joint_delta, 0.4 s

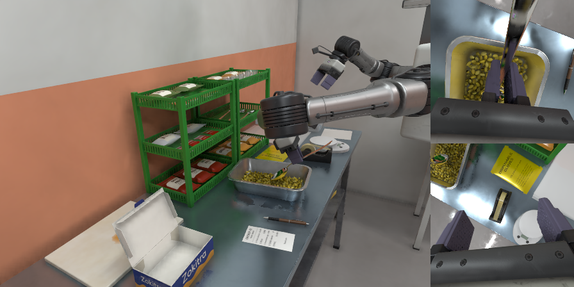R joints 79 25 -61 117 -106 85 27, 472 11 340, 31 49 -82, 86 -51 2, 94. L joints 88 74 -106 123 107 -80 73, 328 325 131, -38 -25 -89, -50 87 -2, 10. Torso joints 330. Camera -265 1092 566, 76 -54 -36, -59 -81 -5

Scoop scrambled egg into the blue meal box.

L470469496418501510443490
